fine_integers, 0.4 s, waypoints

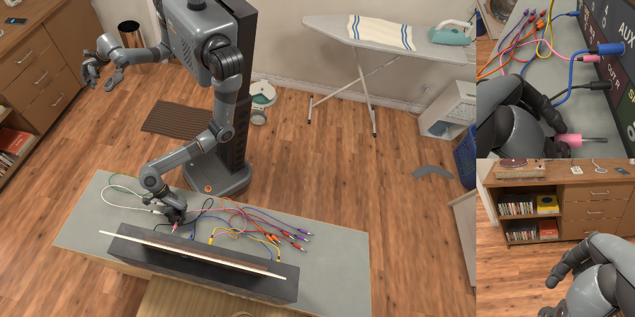R 484 -254 252, 46 30 -83, 32 -93 -16, 11, tips 17 27 124, 25 65 125, 6 44 75, -13 40 67. L 444 439 45, 36 38 -85, 85 -52 13, 1, tips 17 -34 123, 25 -58 124, 6 -45 64, -14 -42 57. Base. Camera 456 823 1076, -32 -41 -85, -83 56 5
48365,-25377,25177,-27680,-4027,-7670,1136,1714,2677,12372,2518,6540,12482,560,4385,7463,-1310,4015,6670,44399,43913,4481,-24893,-14581,-7912,74,1748,-3447,12318,2454,-5849,12434,560,-4492,6440,-1351,-4248,5727,0,0,0

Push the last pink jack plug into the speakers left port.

48359,-25384,25167,-27678,-4024,-7670,1111,1695,2647,12377,2536,6534,12484,560,4383,7406,-1320,3999,6662,44853,45099,3999,-24911,-14547,-7935,0,1970,-4038,12226,2351,-5122,12245,560,-4491,6340,-1351,-4248,5627,-2,0,0
